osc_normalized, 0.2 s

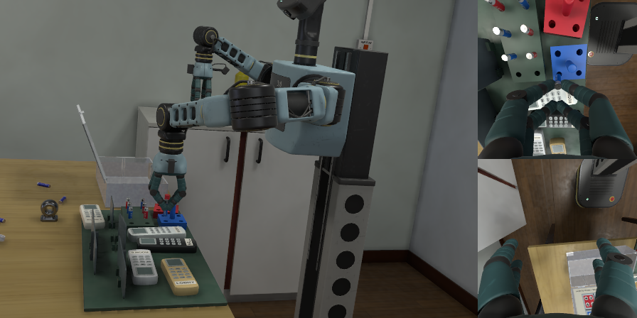R 272 -420 272, 0 0 -100, 0 100 0, 112, tips 19 -66 131, 19 66 131, -19 66 131, -19 -66 131. L 413 146 84, 0 0 -100, -100 -1 0, 5, tips 19 11 130, 19 -10 131, -19 -6 130, -19 5 130. Base. Camera 538 1479 525, -21 -95 -23, -98 19 10

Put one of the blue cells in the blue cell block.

[0.000, 0.000, 0.000, 0.000, 0.000, 0.000, -1.00, 0.000, 0.000, 0.000, 0.000, 0.000, 0.000, 0.000, 0.000, 0.000, 0.000, 0.000, 0.000, -0.001, 0.000, -0.004, 0.000, 0.000, 0.000, 1.00, 0.000, 0.000, 0.000, 0.000, 0.000, 0.000, 0.000, 0.000, 0.000, 0.000, 0.000, 0.000, 0.000, 0.000, 0.000]
